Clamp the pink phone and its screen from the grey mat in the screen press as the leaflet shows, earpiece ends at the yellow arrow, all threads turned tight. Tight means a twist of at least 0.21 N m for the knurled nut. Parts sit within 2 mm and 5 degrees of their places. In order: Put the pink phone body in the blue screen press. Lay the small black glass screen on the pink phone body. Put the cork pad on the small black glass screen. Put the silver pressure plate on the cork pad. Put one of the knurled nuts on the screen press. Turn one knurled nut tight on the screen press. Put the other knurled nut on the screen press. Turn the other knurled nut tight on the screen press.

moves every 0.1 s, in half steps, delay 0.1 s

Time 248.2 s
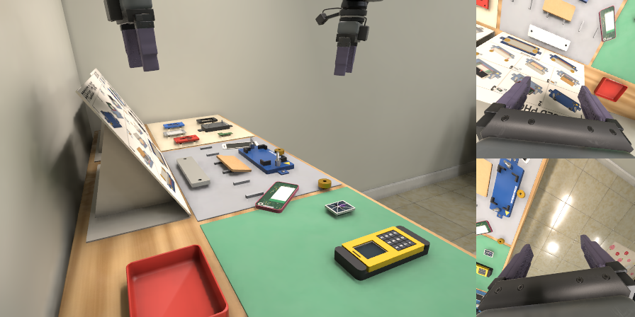C520 R573518466492600503549501587094e610459380 L451505403501600506554504416094e501464326

hold
B500499502
B501496506
B502492512
B502488518
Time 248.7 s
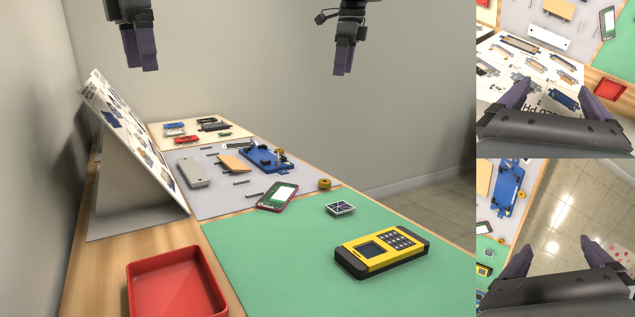C520 R572518467492600503547501588094e610459382 L451505401501600506556504417094e502464325

B503484524
B504481530
B505477536
B506473541
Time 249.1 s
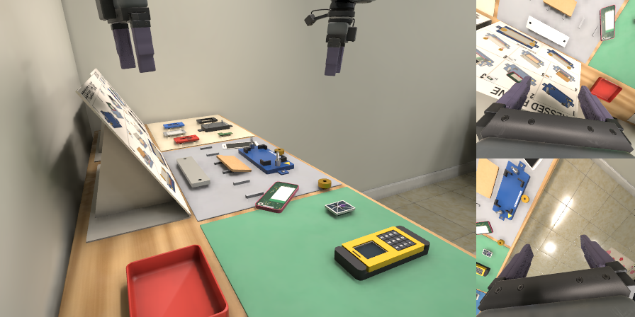C520 R565518470492600503541501591094e610459387 L450505395501600506562504421094e506464324

B506470546
B507467551
B508464556
B509462561
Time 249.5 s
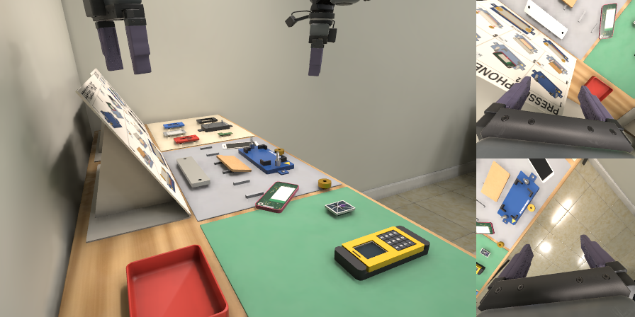C520 R551519475492600501524501597094e609459402 L450505381500600506574504433094e519464321

B510459564
B511457568
B511455571
B511453574
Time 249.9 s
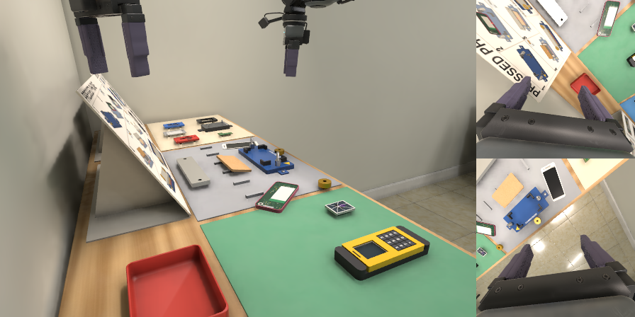C520 R531518478491600499503501600094e604459419 L452505365498600506587504450094e532464320

B512451577
B513450579
B513449580
B513448581
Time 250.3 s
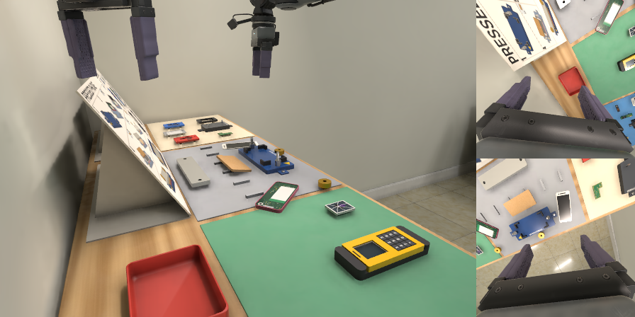C520 R509518476492600497479501598094e594459436 L460505347497600505596504473094e549464323

B513447582
B514447583
B514447583
B513448582
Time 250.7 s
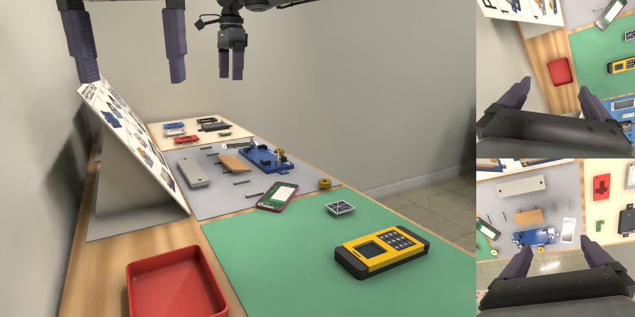C520 R489519469493600496457501590094e583459448 L471505333496600504600504495094e561464328

B513449581
B513450580
B512450578
B512452575
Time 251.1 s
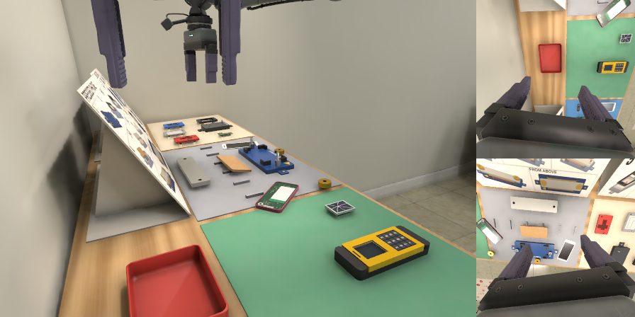C520 R468518455494600494434501575094e561459462 L488505318495600503597504523094e577464341

B511454573
B511456570
B510457566
B509460562
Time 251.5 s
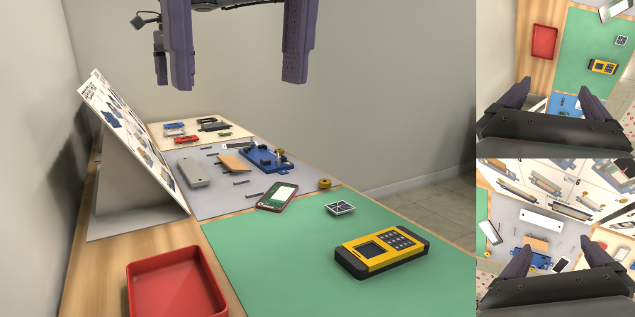C520 R456519442496600493420501561094e548459466 L502505312494600502591504542094e584464349

B509463558
B508466554
B507469549
B506472544
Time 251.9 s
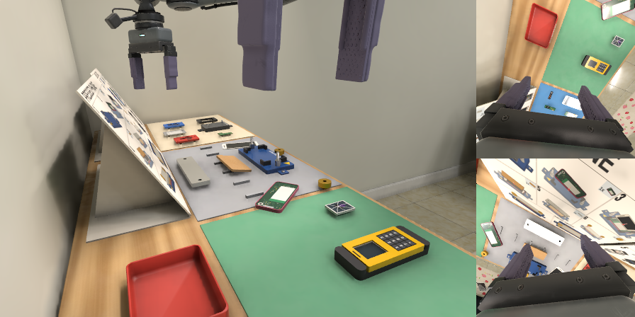C520 R446518426497600492410501544094e530459468 L517505308494600501581504559094e591464363

B505475538
B504479533
B503482527
B503486521
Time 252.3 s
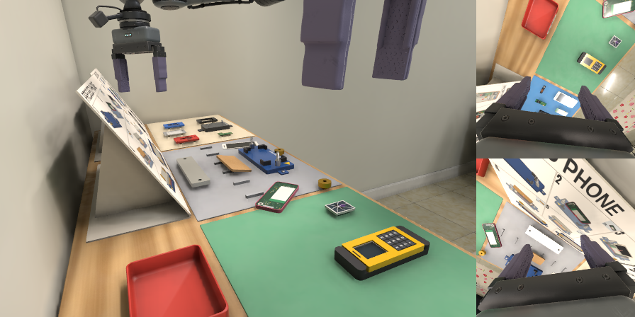C520 R443518418498600492406501534094e522459468 L525505307494600500574504567094e593464369

B502490516
B501494510
hold
hold
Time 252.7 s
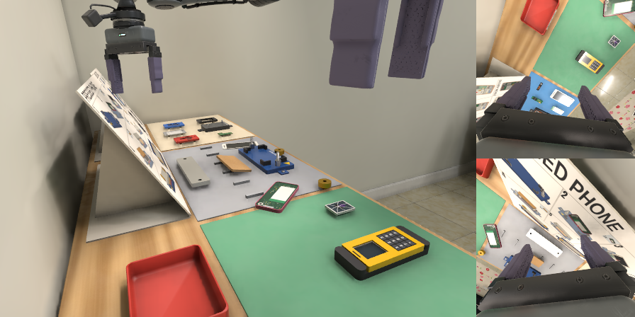C520 R442518415498600492405501531094e519459468 L528505307494600500572504569094e594464371

hold
hold
hold
R509504497499500502480
R523508494497502501500
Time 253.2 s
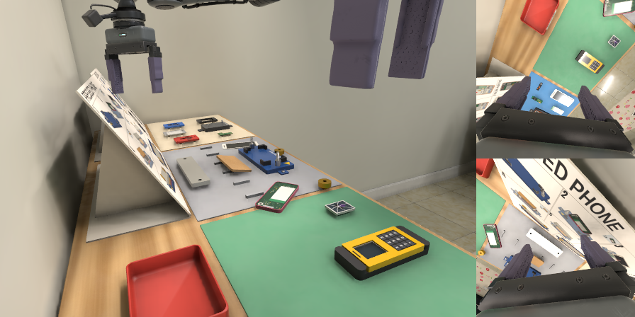C520 R442518415498600491405501531094e520460468 L528505307494600500572504569094e594464371

R545516487494504501500
R564522481491504503500
R581528477488504504500
R590532474487506505500
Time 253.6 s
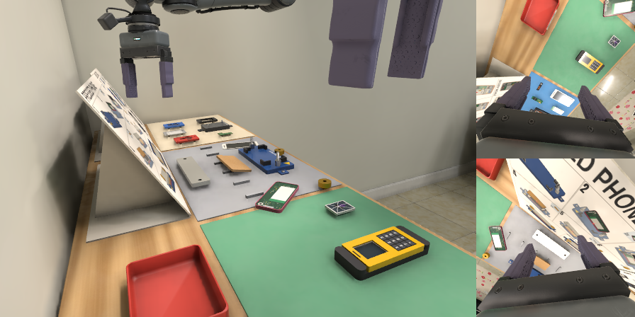C520 R453522411496599486406501534074e533465470 L528505307494600500572504569094e594464371

R591532473487506505500
R590532474487506505500e584518526
R590532474486506507500e577516536
R592534475486506507500e571512538
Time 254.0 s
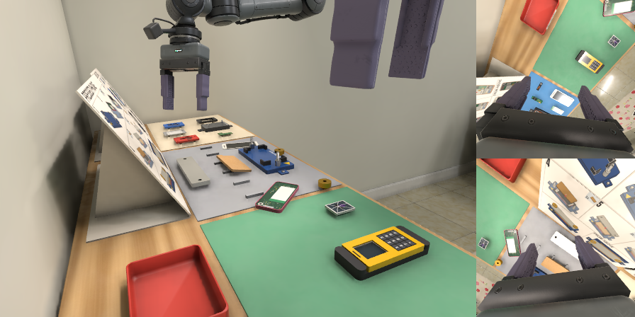C520 R474529405490597476408500538074e551470476 L528505307494600500572504569094e594464371

R593532474487506505500e563508538
R591530473487506505500e560504536
R590532474487506505500e555502537
R592532475487506505500e550498534
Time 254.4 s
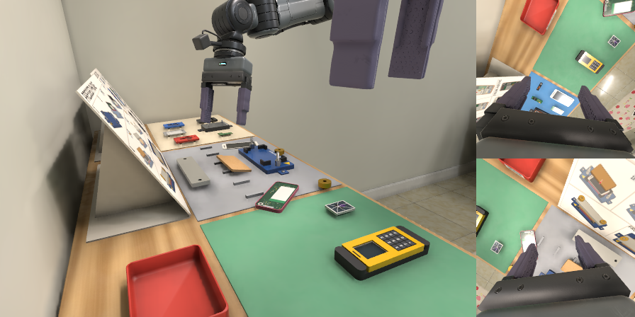C520 R494537399484593467410500543074e565471484 L528505307494600500572504569094e594464371

R586530476487506505500e548496525
R579528476487506505500e538496523
R567522480489504505500e525496520
R549516488492502504500
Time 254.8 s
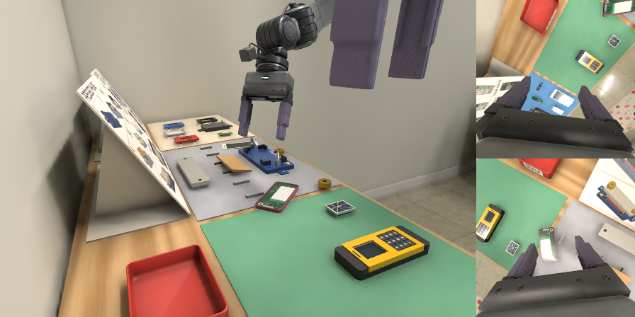C520 R513543394479589459412500547074e573470490 L528505307494600500572504569094e594464371

R533510491495502504500
R519506494
R508504498
R503502499
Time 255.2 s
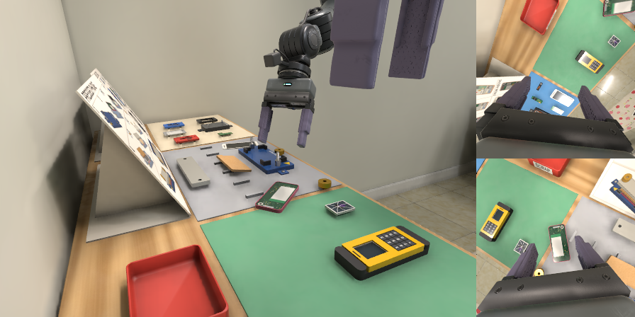C520 R519545392476587456412500548074e575469490 L528505307494600500572504569094e594464371

hold
hold
R500500500
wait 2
R500504500 L500504500
R500516500e501518503 L500516500e500518500
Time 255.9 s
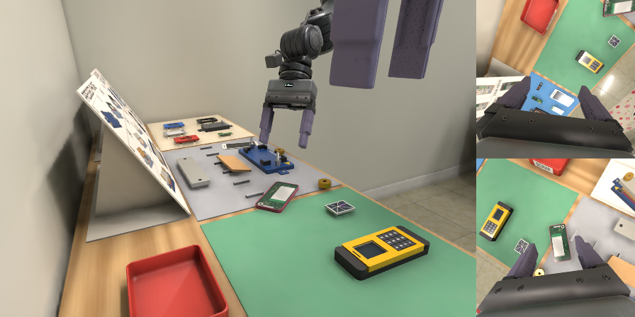C520 R519545392476587456412500548074e575469490 L528505307494600500572504569094e594464371

R500532500e501536503 L500534500e500536500
R502546501e500544500 L502546501e500544500
R500552500e499542497 L500550500e502542501
R498548499e498540499 L500550500e502542501
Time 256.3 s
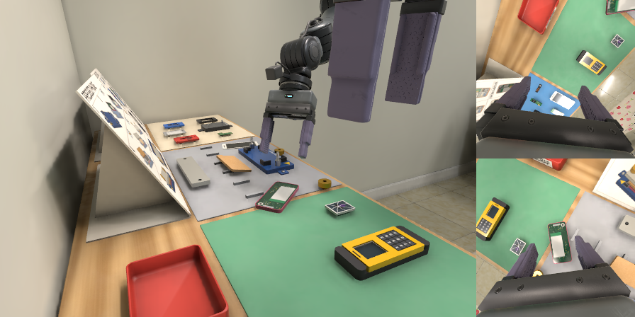C520 R520554392476587456412500548074e575478490 L528513307494600500572504569094e594473371

R500540500e502540501 L500540500e500540500
R502538501e502540501 L500536500e500540500
R500532500e502540504 L500530500e498540499
R500516500e501530506 L500518500e498528499
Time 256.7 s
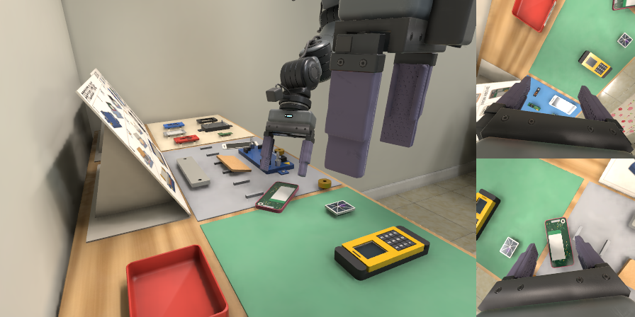C520 R520563392476587456412500548074e575487490 L528523307494600500572504569094e594482371

R500504500
hold
hold
hold
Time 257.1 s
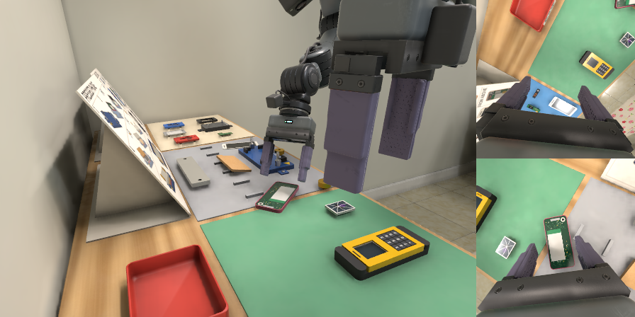C520 R520564392476587456412500548074e575489490 L528524307494600500572504569094e594483371

R496510502
R493522503
R493530503
R496534502497500501500e483504500
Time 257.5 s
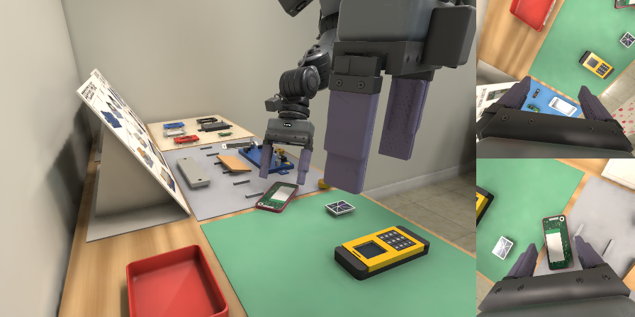C520 R519568392476587456412500548074e574489489 L528524307494600500572504569094e594483371

R497526501e481504504
R499518502500500500500
R500510500
hold
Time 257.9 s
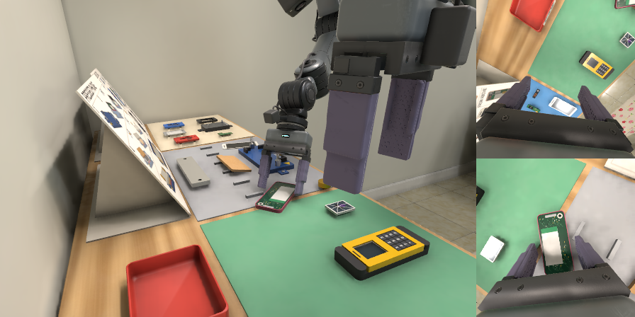C520 R518573393476586456412500548074e572489489 L528524307494600500572504569094e594483371

hold
R500500500
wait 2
R500500500500500500460
R500500500500500500460
R500500500500500500460
hold
R500500500500500500460
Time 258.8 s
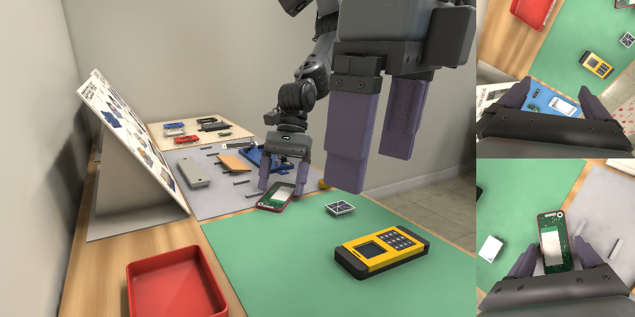C520 R518573393476586456412500548063e572489489 L528524307494600500572504569094e594483371

R500500500500500500460
R500500500500500500490
R500500500500500500490
R500494500500500500490
R500482500
